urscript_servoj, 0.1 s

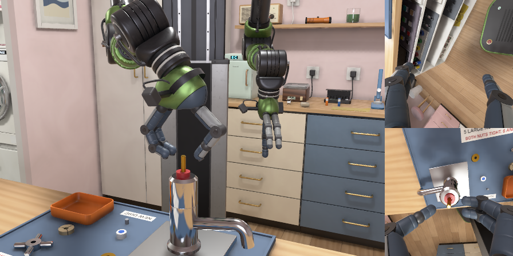R joints -16 31 71 31 -73 131, 664 6 183, 2 4 -100, -45 -89 -5, 42, tips 0 -30 129, 12 29 130, -12 29 131. L joints 0 -39 129 0 -104 0, 254 220 84, 44 0 -90, -90 0 -44, 126, tips 0 75 145, 12 -74 147, -12 -74 147. Torso joints 779. Base. Camera 1268 41 375, -97 -3 -22, -3 100 0
servoj([-0.2755, 0.5360, 1.2470, 0.5475, -1.2712, 2.2873]) # right
rq_move(169) # right
set_thumb([0.000, -0.030, 0.129]) # right
set_index([0.012, 0.029, 0.130]) # right
set_middle([-0.012, 0.029, 0.131]) # right
servoj([-0.0055, -0.6752, 2.2436, 0.0030, -1.8102, 0.0056]) # left
rq_move(0) # left
set_thumb([0.000, 0.075, 0.145]) # left
set_index([0.012, -0.074, 0.147]) # left
set_middle([-0.012, -0.074, 0.147]) # left
set_torso([0.779])
set_base([0.000, 0.000, 0.0000])

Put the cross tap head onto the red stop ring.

servoj([-0.2354, 0.5336, 1.3546, 0.5484, -1.3777, 2.3178]) # right
rq_move(163) # right
set_thumb([0.000, -0.032, 0.129]) # right
set_index([0.012, 0.030, 0.130]) # right
set_middle([-0.012, 0.031, 0.130]) # right
servoj([-0.0072, -0.6750, 2.2437, 0.0032, -1.8107, 0.0073]) # left
set_base([0.000, 0.000, 0.0001])
